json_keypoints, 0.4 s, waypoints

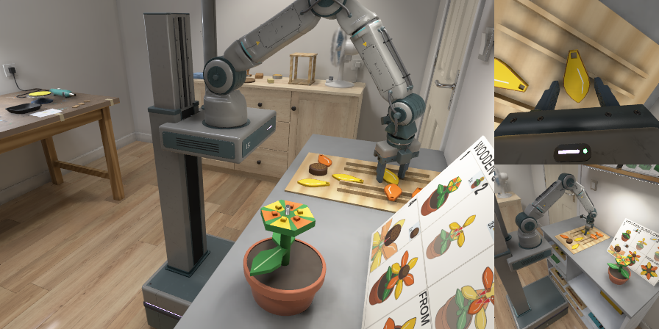R 603 14 25, -1 24 -97, 83 55 13, 60. Base. Camera 554 -963 460, -36 84 -41, 92 40 0
{"arm": {"points": [604.1, -15.2, 141.0, 569.8, -8.2, 19.5, 636.0, 35.8, 29.8]}, "base": [0.0, 0.0, 0.000]}

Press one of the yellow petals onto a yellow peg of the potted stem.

{"arm": {"points": [603.4, -14.4, 140.6, 574.9, -5.2, 19.6, 631.4, 31.7, 28.2]}}
